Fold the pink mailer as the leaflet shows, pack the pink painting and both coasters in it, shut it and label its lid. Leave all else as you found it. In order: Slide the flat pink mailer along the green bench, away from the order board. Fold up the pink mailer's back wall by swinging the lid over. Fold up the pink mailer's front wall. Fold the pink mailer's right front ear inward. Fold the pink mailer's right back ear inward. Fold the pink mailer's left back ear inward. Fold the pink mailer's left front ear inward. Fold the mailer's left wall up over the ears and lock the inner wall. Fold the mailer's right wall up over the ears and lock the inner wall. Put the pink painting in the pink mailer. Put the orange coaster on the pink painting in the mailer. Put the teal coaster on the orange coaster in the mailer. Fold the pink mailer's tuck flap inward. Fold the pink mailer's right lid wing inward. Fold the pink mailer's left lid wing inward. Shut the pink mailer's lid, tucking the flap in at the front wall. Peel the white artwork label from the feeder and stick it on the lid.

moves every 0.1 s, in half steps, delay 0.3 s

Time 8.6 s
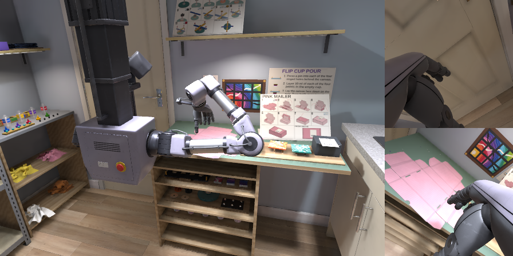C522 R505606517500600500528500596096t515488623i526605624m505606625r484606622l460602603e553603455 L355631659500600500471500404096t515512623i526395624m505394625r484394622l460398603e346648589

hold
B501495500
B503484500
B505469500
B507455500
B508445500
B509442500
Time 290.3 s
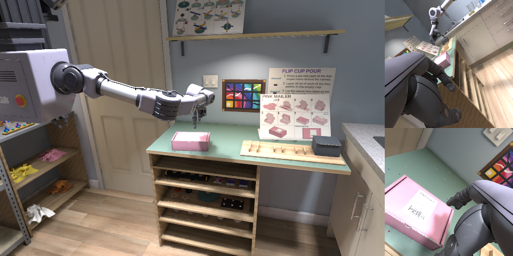C522 R500614556500600504515496599096t515488623i525601626m505607625r489540566l473538559e474562455 L311614563534594497406534508017t515476624i522432625m505456574r489460566l473462560e214581517

hold
hold
hold
hold
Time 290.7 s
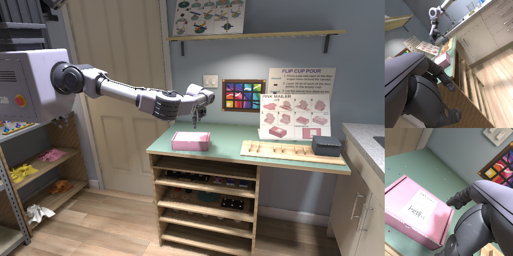C522 R500614556500600504515496599096t515488623i525601626m505607625r489540566l473538559e474562455 L311614563534594497406534508017t515476624i522432625m505456574r489460566l473462560e214581517

done
